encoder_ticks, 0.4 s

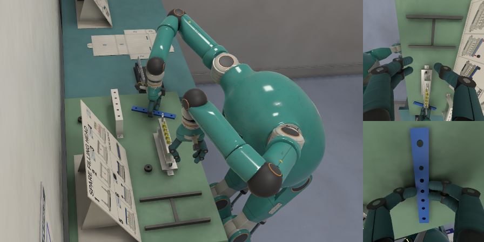R joints 108 102 -80 137 -82 78 2, 366 -294 4, 0 0 -100, -54 -84 0, 19, tips 0 -20 130, 12 16 131, -12 16 131. L joints 133 75 -68 115 -60 102 65, 407 164 193, 0 0 -100, 98 -17 0, 42, tips 0 30 146, 12 -29 147, -12 -29 147. Torso joints 370. Base. Camera 856 1053 1202, -32 -69 -65, -93 35 8
3277,3207,1133,3608,1115,2932,2071,19,0,-20,130,12,16,131,-12,16,131,3557,2896,1273,3361,1361,3211,2791,42,0,30,146,12,-29,147,-12,-29,147,370,0,0,2048

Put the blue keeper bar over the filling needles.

3285,3211,1142,3607,1129,2944,2068,3,0,-17,128,12,13,129,-12,12,129,3557,2896,1273,3361,1361,3211,2791,42,0,30,146,12,-29,147,-12,-29,147,370,0,0,2048
